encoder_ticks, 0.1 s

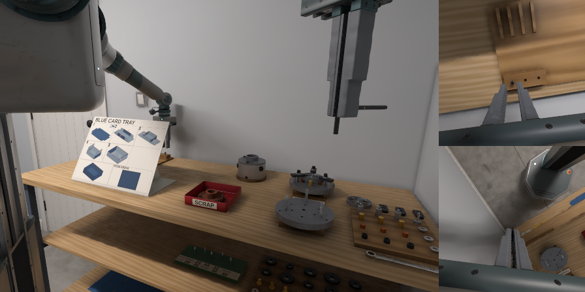R joints 114 71 -104 132 -78 91 -123, 426 -357 371, 0 0 -100, -6 100 0, 4. L joints 62 86 -97 67 103 -58 20, 382 803 83, 0 -1 -100, -68 73 0, 22. Torso joints 897. Base. Camera 167 -599 390, 35 91 -21, 93 -36 1
3350,2854,861,3550,1157,3089,644,4,2751,3022,949,2809,3225,1393,2277,22,897,0,0,2048

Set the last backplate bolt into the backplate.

3350,2855,862,3551,1158,3089,644,0,2736,3012,944,2796,3233,1412,2289,22,897,0,0,2048
